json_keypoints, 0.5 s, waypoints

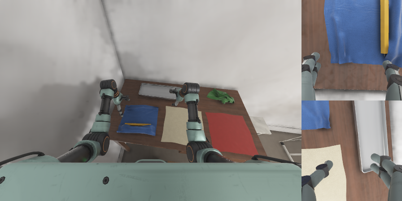R 593 -175 925, 37 16 -92, 92 -21 34, 79, tips 0 -49 146, 12 47 147, -12 47 147. L 538 208 888, -5 -21 -98, -99 13 2, 126, tips 0 75 146, 12 -74 147, -12 -74 147. Base. Head 0 55. Camera 142 10 1558, 56 0 -83, 0 -100 1
{"right": {"points": [548.5, -193.3, 1034.5, 547.8, -164.0, 908.1, 638.6, -185.2, 941.4], "thumb": [0.0, -48.6, 145.8], "index": [11.5, 47.5, 146.5], "middle": [-11.5, 47.4, 146.8]}, "left": {"points": [543.6, 232.9, 1004.7, 465.6, 217.6, 888.9, 610.3, 197.9, 886.2], "thumb": [0.0, 74.7, 145.6], "index": [11.5, -74.1, 146.5], "middle": [-11.5, -74.1, 146.6]}, "base": [0.0, 0.0, 0.000], "head": [0.001, 0.959]}

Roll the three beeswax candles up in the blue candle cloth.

{"right": {"points": [544.7, -193.7, 1035.5, 544.1, -164.5, 908.9, 635.3, -185.9, 942.8], "thumb": [0.0, -49.0, 145.8], "index": [11.5, 48.4, 146.4], "middle": [-11.5, 47.6, 146.7]}, "left": {"points": [549.4, 185.2, 1006.3, 472.2, 172.8, 889.6, 616.0, 147.6, 888.5], "thumb": [0.0, 74.6, 145.5], "index": [11.5, -74.0, 146.6], "middle": [-11.5, -74.2, 146.6]}, "base": [-3.7, 27.9, 0.036], "head": [0.002, 0.959]}
